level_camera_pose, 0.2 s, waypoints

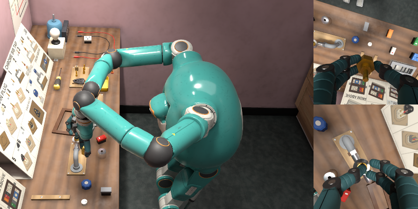R -250 1222 1176, -29 95 -12, -91 -24 35, 1, tips 0 -7 145, 12 15 147, -12 7 145. L -171 1078 955, -1 100 0, 28 0 -96, 22, tips 0 22 145, 12 -17 146, -12 -18 146. Base. Camera 1381, 6 66 75, 100 -8 0
R437806544471595488409476535001t500500500i500500500m500500500 L457770489499600500528500404022t500500500i500500500m500500500 B500500500

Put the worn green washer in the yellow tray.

R438801548470595489410476536000t500507497i500501500m500491496 L457769489499600500528500404008t500482493i500513495m500516494
